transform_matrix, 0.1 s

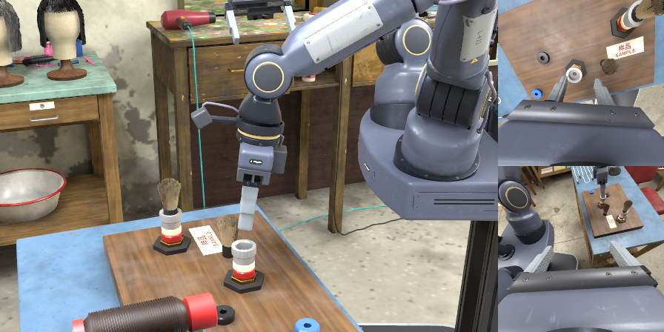R 395 -16 332, -20 75 -63, 97 23 -4, 110. L 426 428 145, 14 3 -99, -1 -100 -3, 52. Base. Camera 407 1296 587, 1 -92 -39, -100 -1 0
right matrix: -0.115 0.972 -0.205 0.395 0.620 0.231 0.750 -0.016 0.776 -0.040 -0.629 0.332; gripper: 0.110
left matrix: 0.989 -0.006 0.144 0.426 -0.011 -0.999 0.031 0.428 0.144 -0.032 -0.989 0.145; gripper: 0.052
base: 0.000 0.000 0.000

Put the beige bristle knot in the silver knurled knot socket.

right matrix: -0.115 0.972 -0.204 0.396 0.619 0.231 0.751 -0.016 0.777 -0.040 -0.628 0.332
left matrix: 0.953 0.074 0.295 0.424 0.057 -0.996 0.065 0.411 0.298 -0.045 -0.953 0.140; gripper: 0.055
